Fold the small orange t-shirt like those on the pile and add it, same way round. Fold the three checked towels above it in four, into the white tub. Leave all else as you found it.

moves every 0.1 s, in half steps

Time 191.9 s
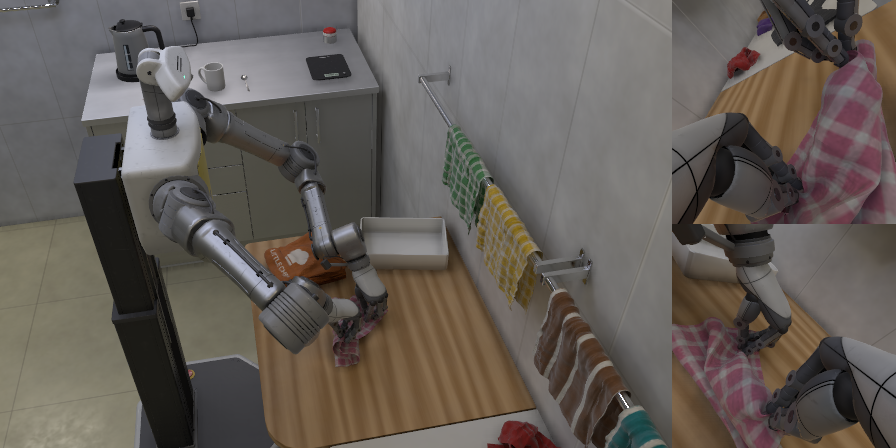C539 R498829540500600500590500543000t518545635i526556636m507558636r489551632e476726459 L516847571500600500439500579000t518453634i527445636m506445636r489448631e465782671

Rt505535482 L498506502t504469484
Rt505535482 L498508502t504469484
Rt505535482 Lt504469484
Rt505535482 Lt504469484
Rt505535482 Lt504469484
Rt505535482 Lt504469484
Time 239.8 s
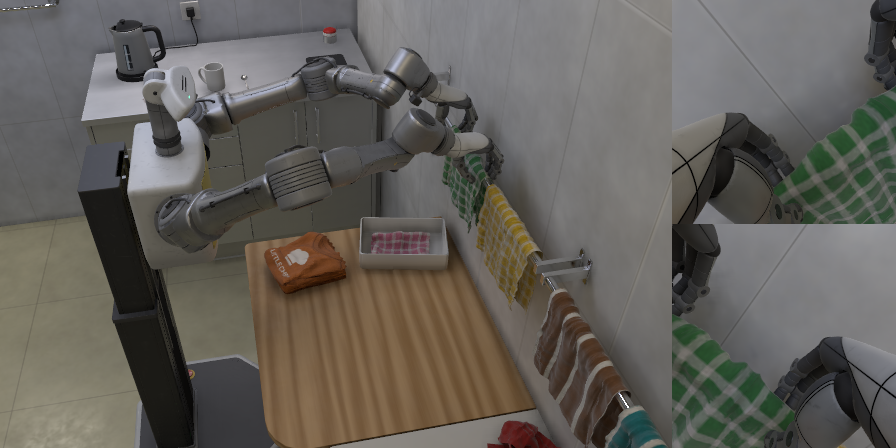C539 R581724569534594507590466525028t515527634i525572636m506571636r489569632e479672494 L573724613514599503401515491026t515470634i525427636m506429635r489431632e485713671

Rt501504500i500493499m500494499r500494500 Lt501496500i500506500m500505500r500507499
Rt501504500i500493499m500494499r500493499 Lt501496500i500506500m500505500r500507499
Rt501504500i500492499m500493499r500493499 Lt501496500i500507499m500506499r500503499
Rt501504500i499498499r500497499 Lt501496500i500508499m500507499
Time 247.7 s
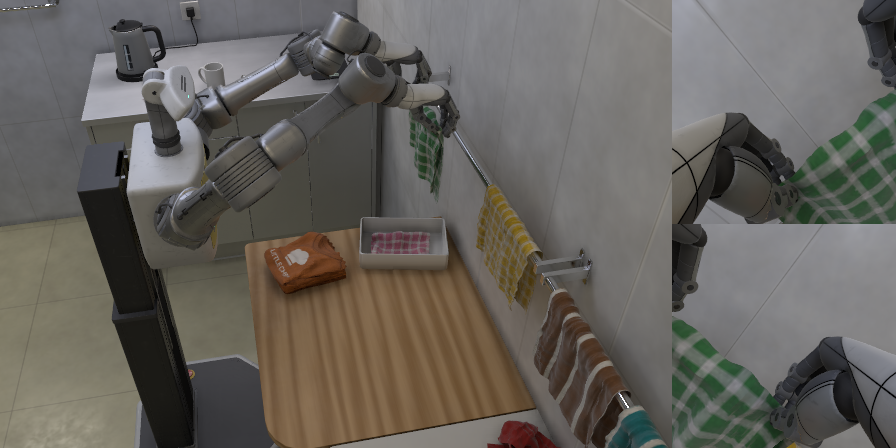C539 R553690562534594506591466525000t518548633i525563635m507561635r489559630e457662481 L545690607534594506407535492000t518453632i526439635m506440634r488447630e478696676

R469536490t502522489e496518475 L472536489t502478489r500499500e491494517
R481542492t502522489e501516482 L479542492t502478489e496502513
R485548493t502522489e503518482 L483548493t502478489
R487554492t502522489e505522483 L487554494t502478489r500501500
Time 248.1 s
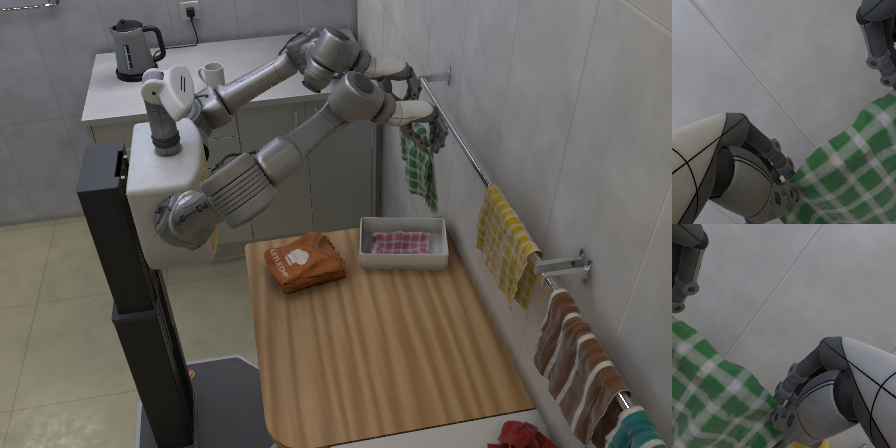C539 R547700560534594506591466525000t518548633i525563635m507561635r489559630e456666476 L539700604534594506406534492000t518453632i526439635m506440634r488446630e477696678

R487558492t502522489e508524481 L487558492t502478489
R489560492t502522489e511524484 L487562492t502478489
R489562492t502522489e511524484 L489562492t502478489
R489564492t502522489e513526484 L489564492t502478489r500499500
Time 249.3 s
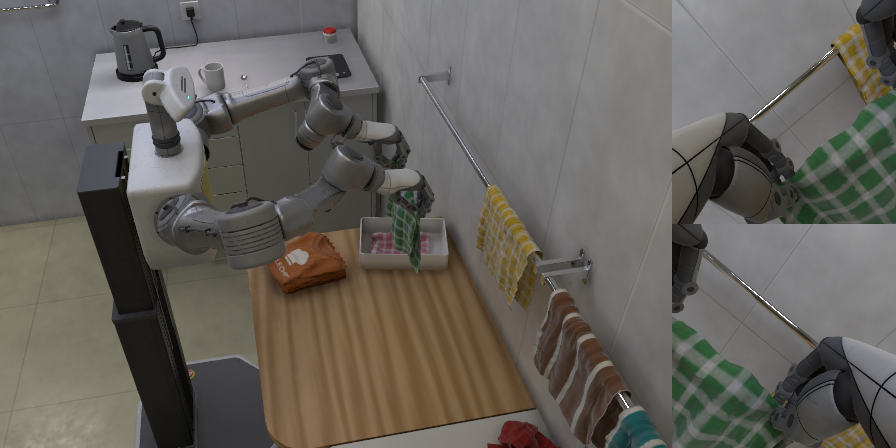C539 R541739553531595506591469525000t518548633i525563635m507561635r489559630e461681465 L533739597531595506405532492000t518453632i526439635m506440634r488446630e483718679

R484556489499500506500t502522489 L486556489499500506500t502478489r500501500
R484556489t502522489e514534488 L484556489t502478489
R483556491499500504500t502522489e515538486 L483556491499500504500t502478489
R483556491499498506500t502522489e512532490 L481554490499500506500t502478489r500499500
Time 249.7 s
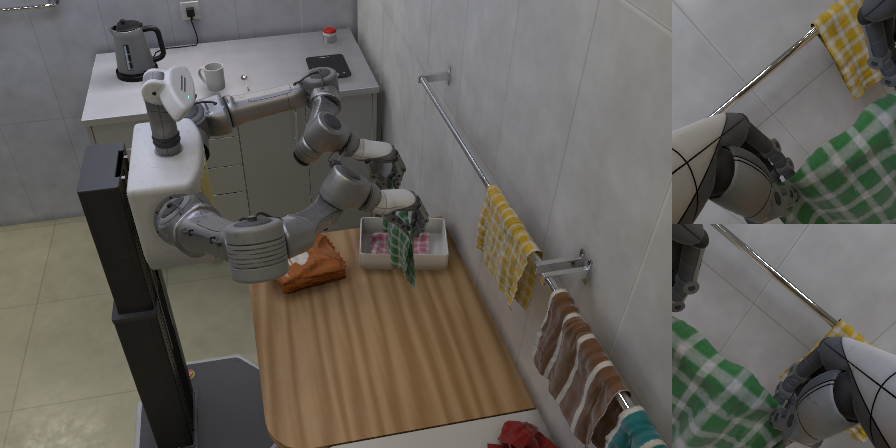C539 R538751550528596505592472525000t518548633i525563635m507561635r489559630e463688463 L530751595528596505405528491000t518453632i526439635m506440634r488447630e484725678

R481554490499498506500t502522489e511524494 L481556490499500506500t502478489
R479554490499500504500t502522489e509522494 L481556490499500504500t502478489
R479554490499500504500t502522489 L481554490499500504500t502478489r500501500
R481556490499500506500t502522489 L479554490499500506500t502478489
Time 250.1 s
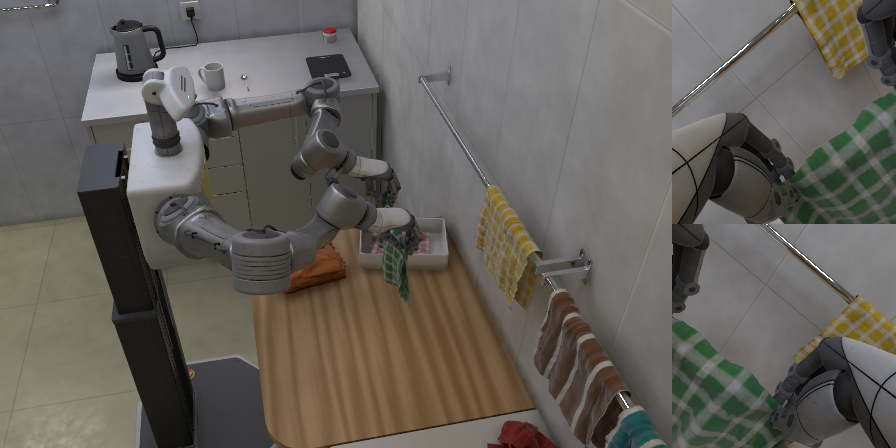C539 R535762548525597505593474526000t518548633i525563635m507561635r489559630e464693461 L527762592525597505404525491000t518453632i526439635m506440634r488446630e485732676

R481554490499500506500t502522489 L479554490499500506500t502478489
R479554492499500506500t502522489 L479554492499500506500t502478489r500499500
R477552492499500504500t502522489 L477554492t502478489e499534496
R475552493499500506500t502522489 L475552493497500506500t502478489e499530496
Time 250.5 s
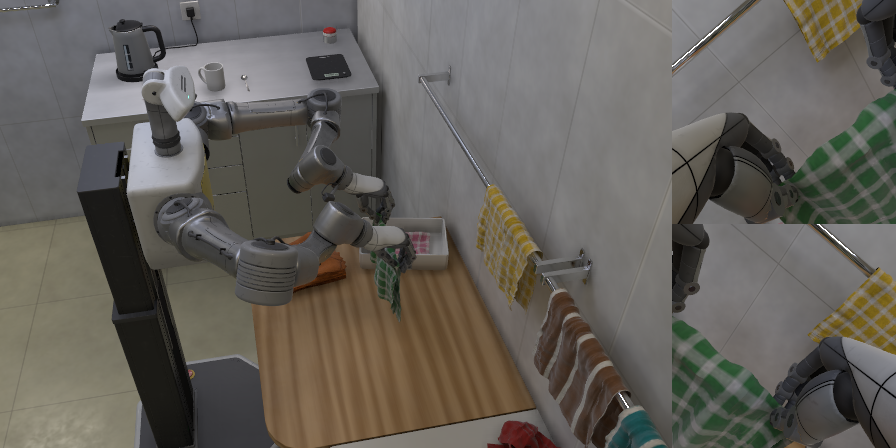C539 R531775546521598504594479526000t518548633i525563635m507561635r489559630e466697460 L523775590521598504403521491000t518453632i526439635m506440634r488446630e485740674

R473552493499500508500t502522489 L475552493497500508500t502478489r500501500
R473554491499500508500t502522489 L473552493499500508500t502478489
R473548491499500508500t502522490e510514502 L471548493499500508500t502478489
R469550492498500510500t502522490e511512504 L469550492498500510500t502478489r500499500
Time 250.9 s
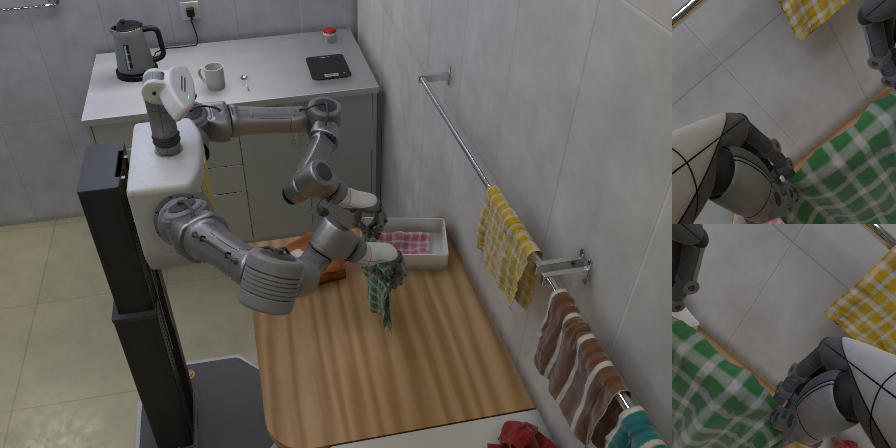C539 R526786544516599503595484526000t518548633i525563635m507561635r489559630e468702459 L517786588516599503402516491000t518453632i526439635m506440634r488447630e485747673

R469548494499500508500t502522489e513514504 L469548492499500508500t502478489
R470544495499500508500t502522489e513510506 L470544495499500508500t502478489
R472538495499500508500t502522489e514502511 L474538495499500506500t502478489r500501500
R478526496t502522489e510500510 L478530496499500506500t502478489
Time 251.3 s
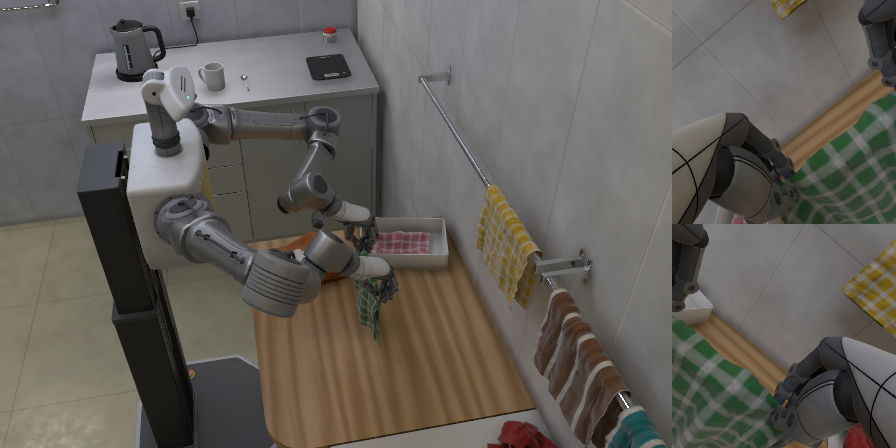C539 R520796542510599502596490526000t518548633i525563635m507561635r489559630e470704460 L512796586510599502401510491000t518453632i526439635m506440634r488446630e484754672

R484518497499500504500t502522489e509500508 L484518497t502478489
Rt502522489 L490508500t502478489r500499500
R496502501t502522489 Lt502478489
Rt502522489 Lt502478489
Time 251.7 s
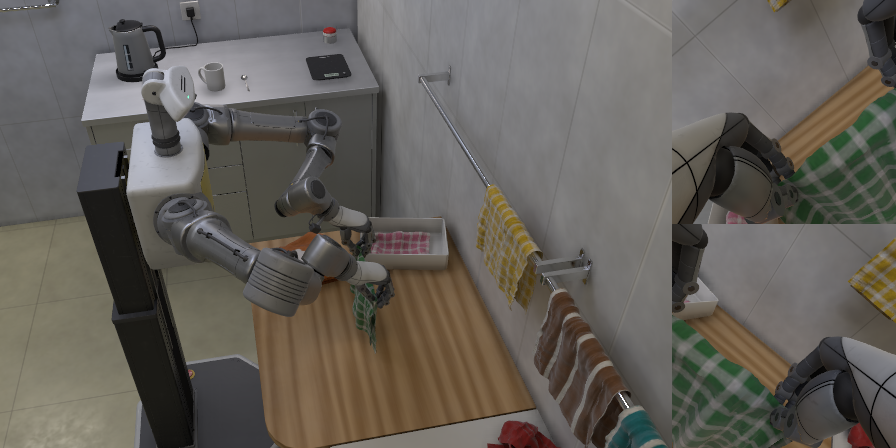C539 R518799541508600502596492526000t518548633i525563635m507561635r489559630e471704460 L510799586509600502401509491000t518453632i526439635m506440634r488447630e484755671

Rt502522489 Lt502478489r500501500
Rt502522489 Lt502478489
Rt502522489 Lt502478489
Rt502522489 Lt502478489r500499500
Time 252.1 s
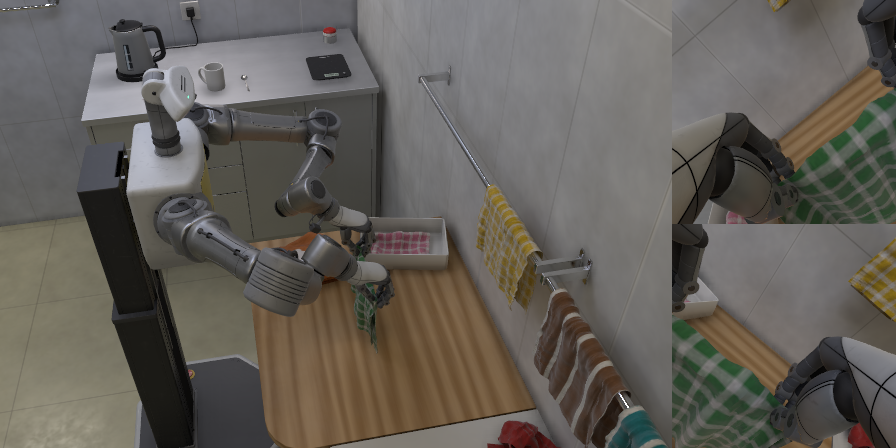C539 R518799541508600502596492526000t518548633i525563635m507561635r489559630e471704460 L510799586509600502401509491000t518453632i526439635m506440634r488447630e484755671

Rt502522489 L498500500t502478489
Rt502522489 Lt502478489
Rt502522489 L498498502t502478489r500501500
Rt502522489 Lt502478489
Rt502522489 Lt502478489
Rt502522489 Lt502478489r500499500
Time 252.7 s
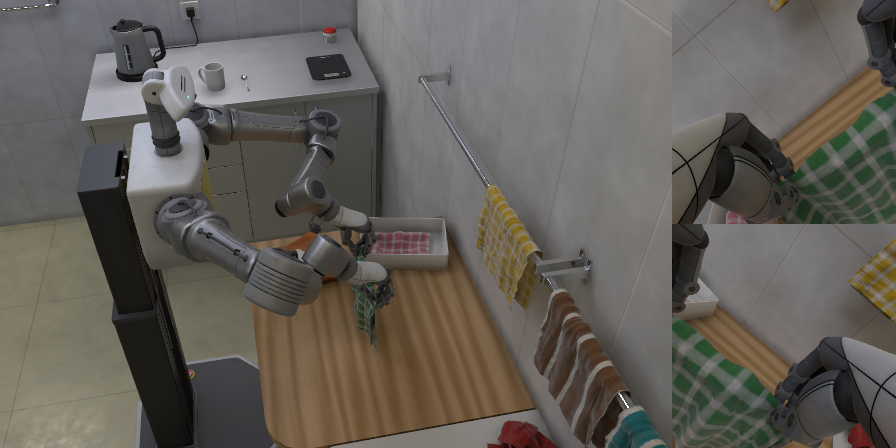C539 R518799541508600502596492526000t518548633i525563635m507561635r489559630e471704460 L510799586509600502401509491000t518453632i526439635m506440634r488447630e484755671

R498500502t502522489 L498502502t502478489
R500506502t502522489 L500508502500500502500t502478489
R502514502498500502500t502522489e512516502 L502514502t502478489r500501500
R504522503497500504500t502522489e514522501 L506520503499500504500t502478489
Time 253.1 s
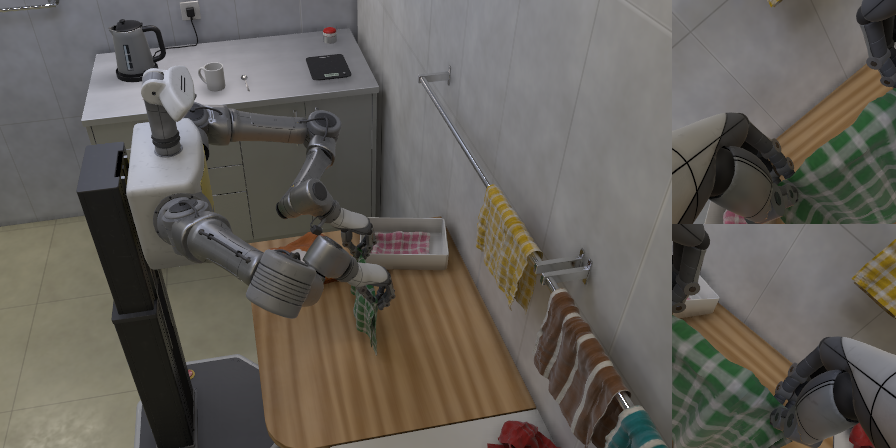C539 R518801542507600501596493527000t518548633i525563635m507561635r489559630e472705461 L510801586507600502401507491000t518453632i526439635m506440634r488446630e484756672

R508524503499500504500t502522489e517520507 L509522506499500506500t502478489
R513520504499500504500t502522489e517516509 L513520506497500506500t502478489r500499500
R519516506499500506500t502522489e517514509 L519518506497500506500t502478489
R525514507499500506500t502522489e520512514 L525514507499500506500t502478489
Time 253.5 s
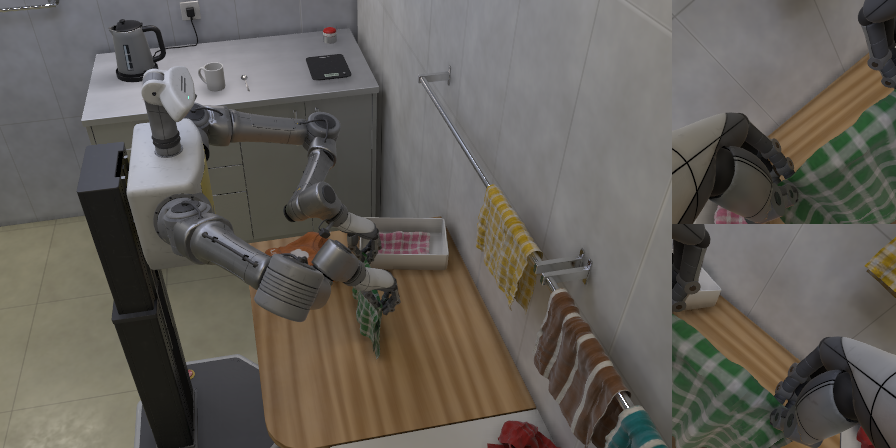C539 R522806542503600500596497527000t518548633i525563635m507561635r489559630e475709462 L514806586502600500400503491000t518453632i526439635m506440634r488446630e483758673

R531510508499500506500t502522489e523502518 L531510508499500506500t502478489r500501500
R535508508499500506500t502522489e523504520 L535508508499500506500t502478489
R535508508499500506500t502522489e521510518 L537510511497500506500t502478489
R535508508499500506500t502522489e521512518 L537508511497500506500t502478489r500499500
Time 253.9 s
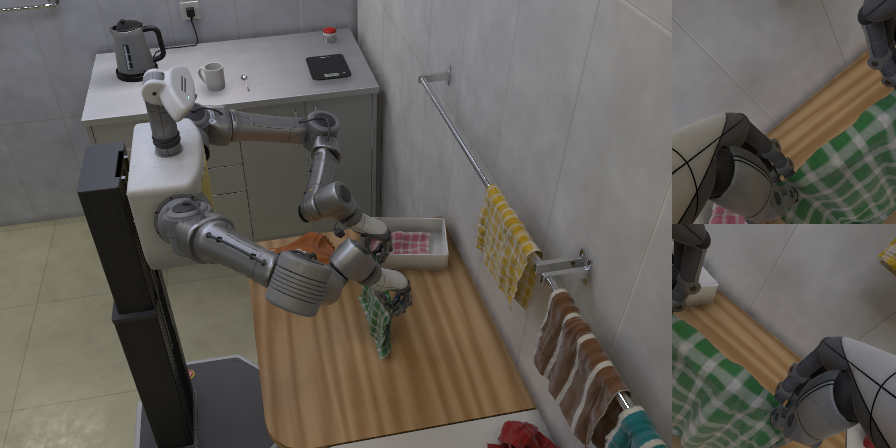C539 R529808543499600500596501527000t518548633i525563635m507561635r489559630e479710465 L521808588498600500400498491000t518453632i526439635m506440634r488447630e482758674

R533510508499500506500t502522489 L533510508499500506500t502478489
R531512508499500506500t502522489 L529512507499500506500t502478489
R527514507497500506500t502522489 L525516507497500506500t502478489r500501500
R524518504497500504500t502522489 L523518506497500506500t502478489
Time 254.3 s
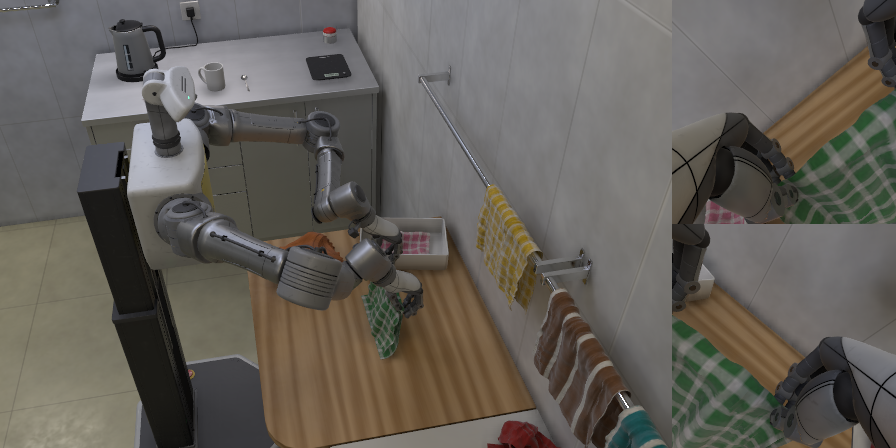C539 R536812545493600498596507527000t518548633i525563635m507561635r489559630e483711470 L528812589492600498401492491000t518453632i526439635m506440634r488446630e482758674

R521520506499500504500t502522489 L523520506499500504500t502478489
R521524506499500506500t502522489 L521524506499500504500t502478489r500499500e501502494
R521524506499500506500t502522489 L519526506499500506500t502478490
R521526506499500506500t502522489 L521526506499500506500t502478490
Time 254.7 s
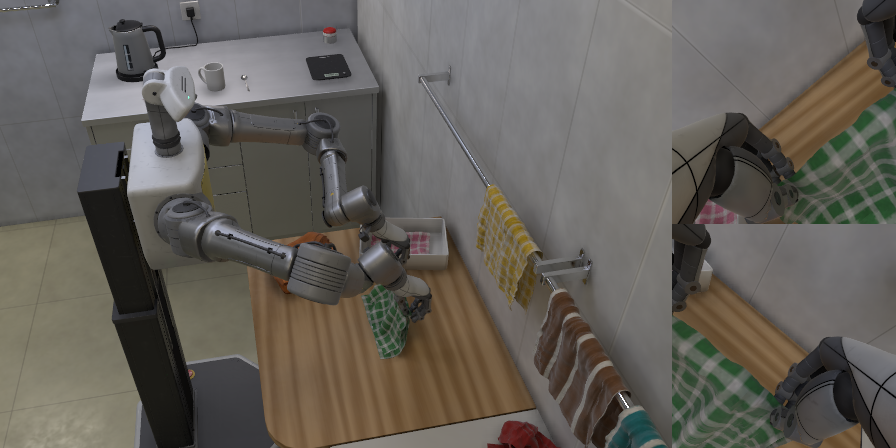C539 R541817546489599498596512527000t518548633i525563635m507561635r489559630e488712474 L533817590488599498401488491000t518453632i526439635m506439634r488446630e482759673

R519528506t502522489 L521528506497500506500t502478489r500501500
R520528504499500504500t502522489 L519530506497500504500t502478489m500507497
R520528504499500506500t502522489 L517528505499500504500t502478489
R519526506499500506500t502522489 L517528505499500506500t502478489r500499500
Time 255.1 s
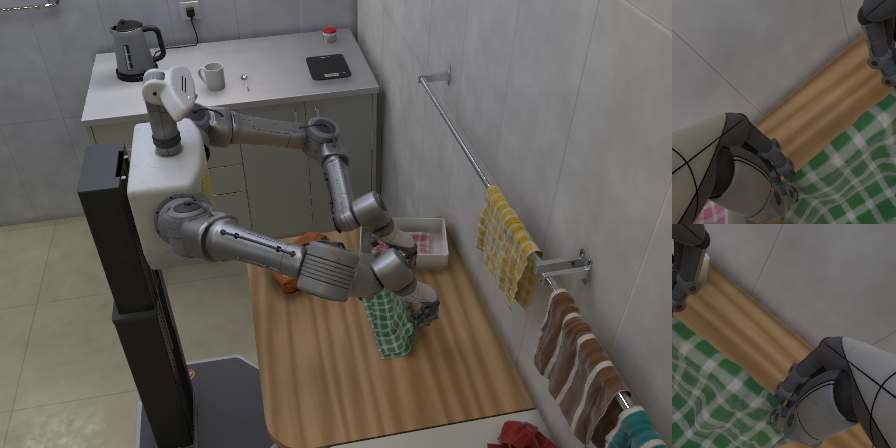C539 R545824546484599497595516527000t518548633i525563635m507561635r489559630e492715479 L537824591484599497402484491000t518453632i526439635m507440634r488447630e482762672

R517528505497502506500t502522489e524510533 L519528506499500506500t502478489
R517528505497500506500t502522489e523514531 L519528508499500506500t502478489
R519526506499500504500t502522489e518528522 L517526507499500504500t502478489r500501500
R517526505499500504500t502522489e517530519 L517526505497500504500t502478489
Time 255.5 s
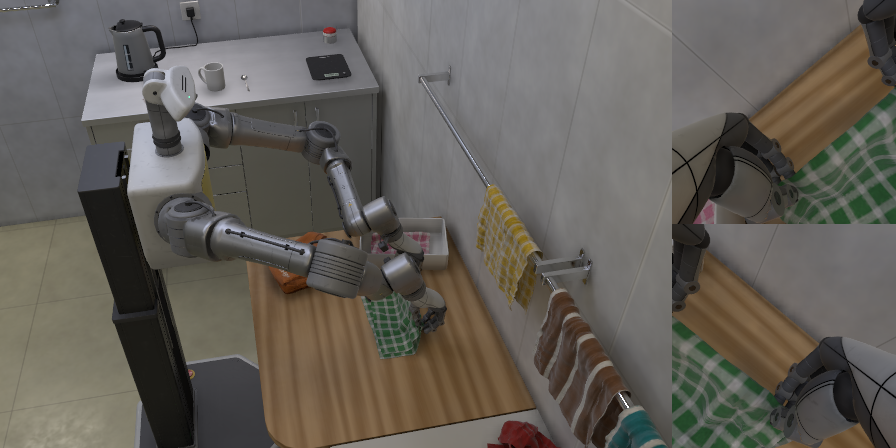C539 R549829547481598496594520526000t518548633i525563635m507561635r489559630e496719484 L541829592480598497402480491000t518453632i526439635m507440634r488446630e482764669

R516528503499500506500t502522489 L518528503497500506500t502478489
R517528505499500506500t502522489 L517528505499498506500t502478489r500499500
R517528505499500506500t502522489 L517528507499498506500t502478489
R517526505497500504500t502522489 L517528505499500504500t502478489
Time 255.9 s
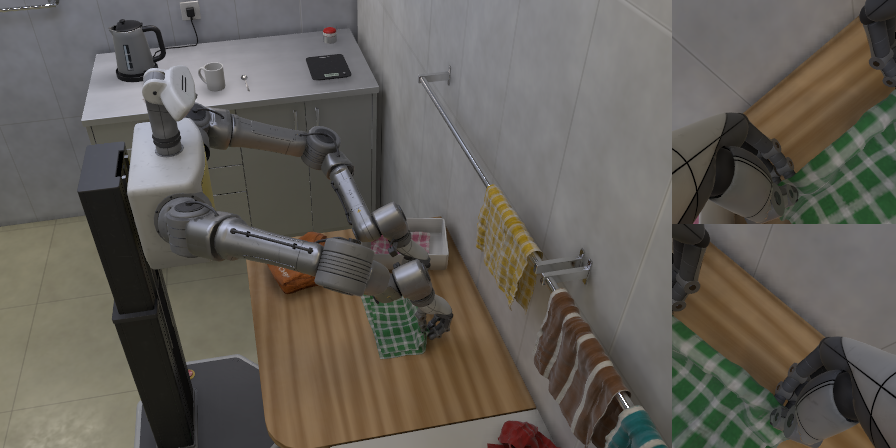C539 R554836548475597495593525526000t518548633i525563635m507561635r489559630e499722489 L546836592475597495404474491000t518453632i526439635m507440634r488446630e482766666

R519526506497500506500t502522489 L517526505499500506500t502478489r500501500
R519526506499500506500t502522489e518526534 L519526506499500506500t502478489
R521522506499500508500t502522489e513528527 L521522506497500508500t502478490
R517520505499500508500t502522489e515526531 L519520506497500508500t502478490r500499500
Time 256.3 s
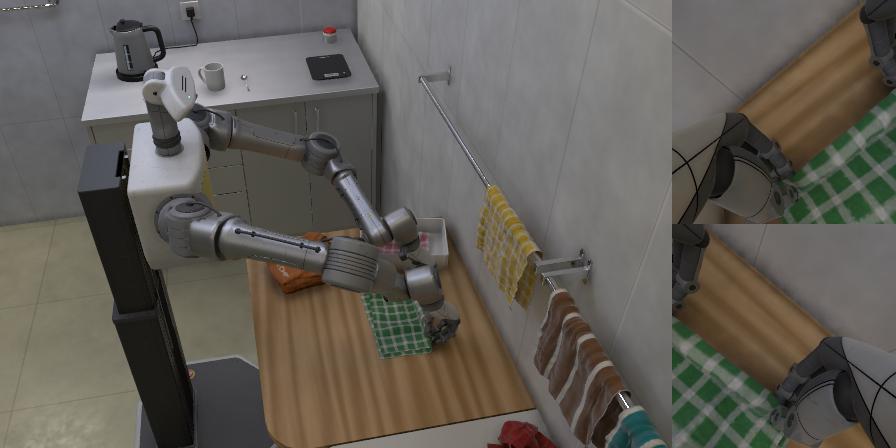C539 R558842549470595494592531526000t518548633i525563635m507561635r489559630e503727495 L550842593469595494405469492000t518453633i526439635m507440634r488447630e482768661

R515514505497500508500t502522489e513524529 L516514503499500506500t502478489
R509508506497500506500t502522490e510522522 L509510506499500504500t502477489
R504502503t502522490e506514513 L504502503500500502500t502477489r500501500
Rt502522489e503510507 Lt502477489
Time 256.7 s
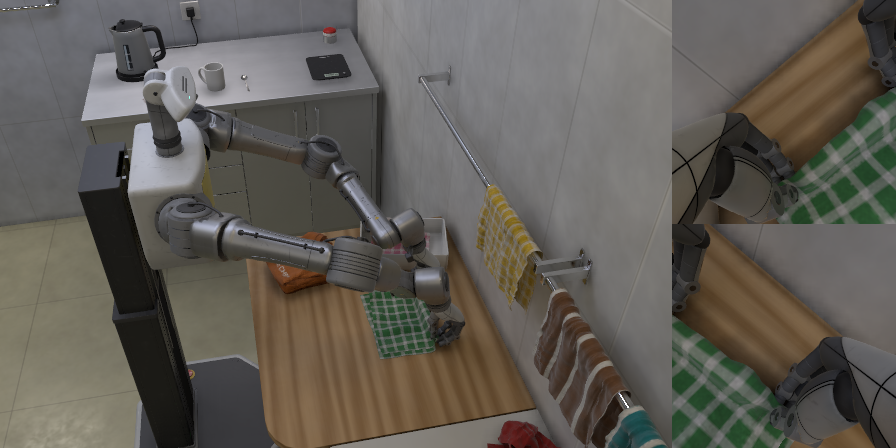C539 R560844549467594493590534526000t518548633i525563635m507561635r489559630e504730498 L552844593466594494406466492000t518453633i526439635m507439635r488446630e482769658

R498498502t502522489 L498496502500500500500t502477489
Rt502522489 Lt502477489
Rt502522489 Lt502477489r500499500
Rt502522489 Lt502477489
Rt502521490m499492497 L498498502t502479490m499506497r500498501
R500494500t500507496i499495497m500501499r500507501 L500496502t500492496i498504498m500498499r500490502
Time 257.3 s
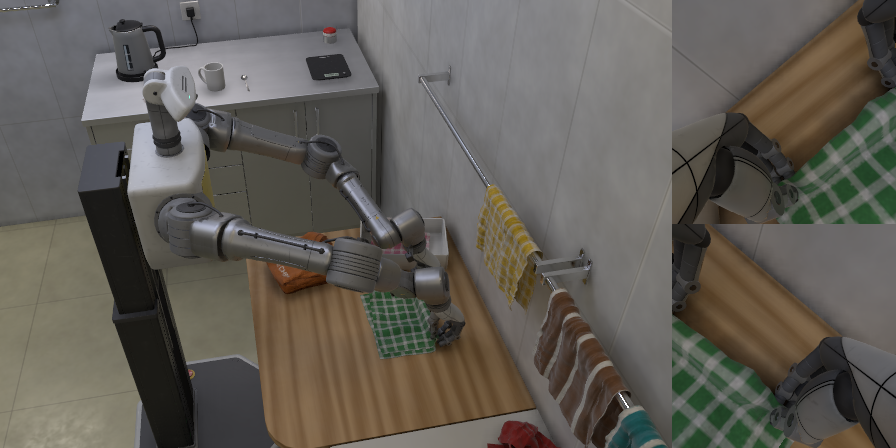C539 R560844549467594493591534526000t518548633i525563635m507561635r489559630e504730498 L552844593466594494406466492000t518453633i526439635m507439635r488446630e482769657

R502490500t496484501i500512500m500514500r500514502 L502492502t496516501i499487501m500486501r500477502
R504490501502502500500t495470502i500522500m500518500r500525501 L504490503500500498500t495531502i499481501m500481501r500473501
R502490500t494467502i500523501m500516501 L504490503t495532502i499478501m500484501r500482500
R502490500500500498500t497480500i500513500m500513500 L504492503500500498500t497519500i500486499m500486500r500489499
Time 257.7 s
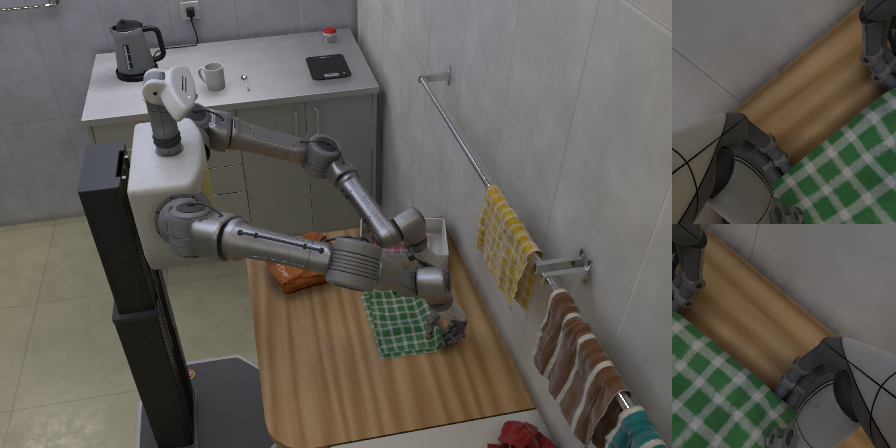C539 R562843549466594494591534525041t514523635i525582635m506578635r489583631e504729498 L554843594467594494406466492041t514478634i525421636m506422635r488419632e483768657

R504490503m500508500r500504500 L502490502501500496500m500492500r500494499
R504490503501500496500 L502490502i500498500
R503490505501500496500 L504490503501500496500
R502490502501500496500 L504490503
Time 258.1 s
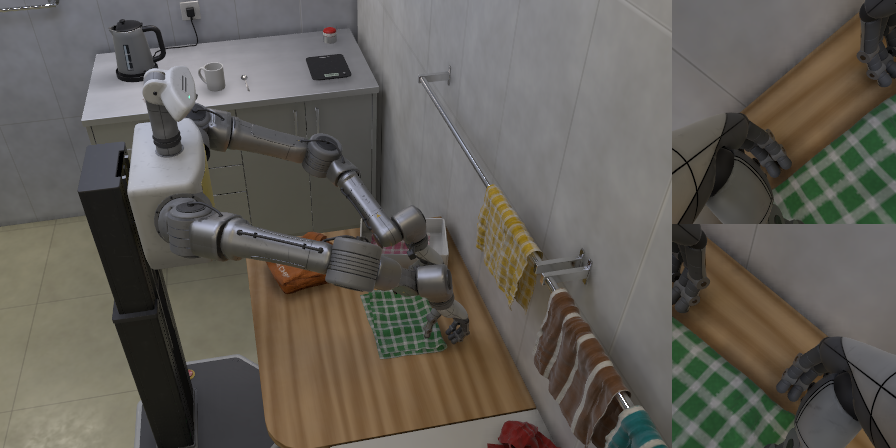C539 R563841549469595495591532525055t513515634i525586635m506586635r489586631e504729498 L555841594469595494405469492055t513485634i525414635m507414635r488413631e483767657

R502490502501500496500 L502490502501500496500
R502490502501500496500 L502490502
R500490502501500496500 L500490502501500496500
R500490502501500496500 L500488502501500496500
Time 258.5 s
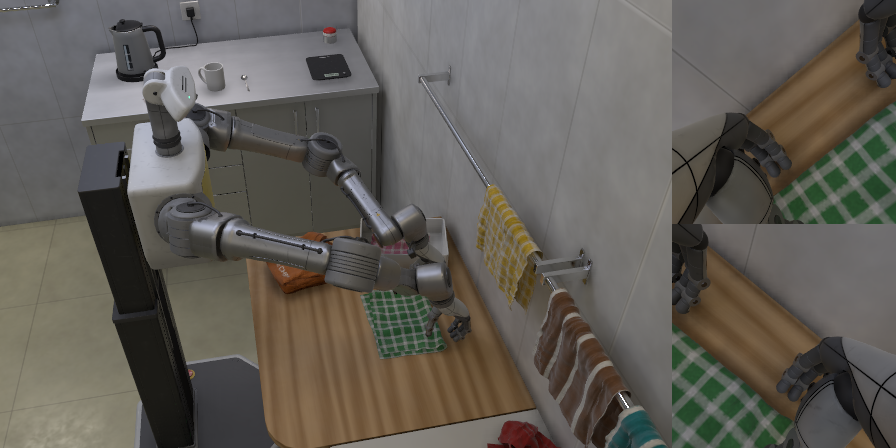C539 R564840550471595495592530526055t513515634i525586635m506586635r489586631e504728497 L556840594471595495405470491055t513485634i525414636m507414635r488413631e483767658

R500490502501500496500 L502488502501500494500
R500488502501500496500 L502488502
R500490502501500496500 L500490502499500496500e504492499
R498492502
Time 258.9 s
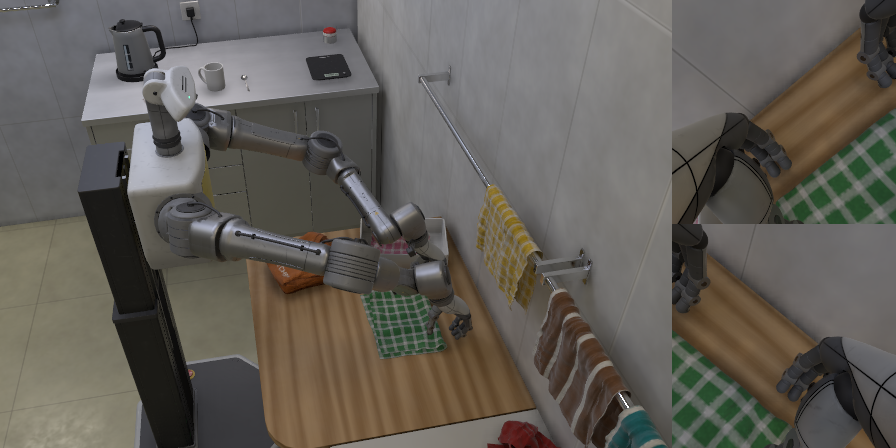C539 R565838550474596496593526526055t513515634i525586635m506586635r489586631e503728495 L557838594474596495404474491055t513485634i525414636m507414635r488413631e483765659

hold
hold
hold
R494494501498498498500 L496492501500504498500
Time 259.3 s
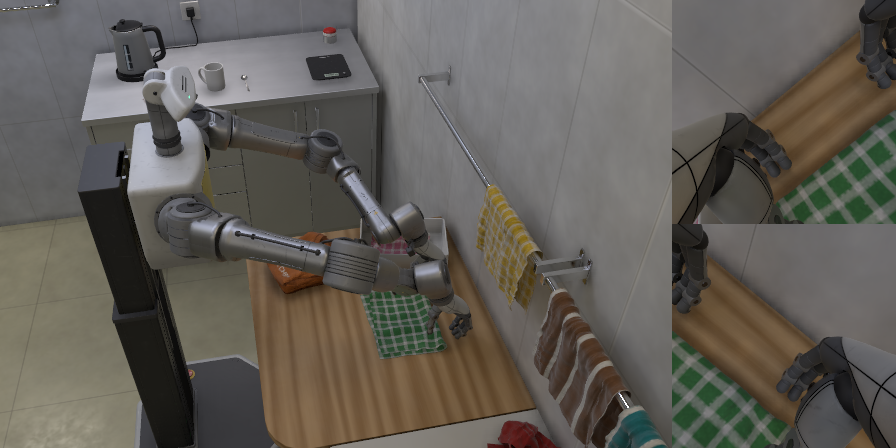C539 R565838550474596496593526526055t513515634i525586635m506586635r489586631e503728495 L557838594475597495404474491055t513485634i525414636m507414635r488413631e483765659

R488486500499494496500 L494486499501508496500
R482478499501488492500 L494478497501512494500
R476472498502484490500 L493472495501516492500
R470470497502482490500 L491468492502520490500
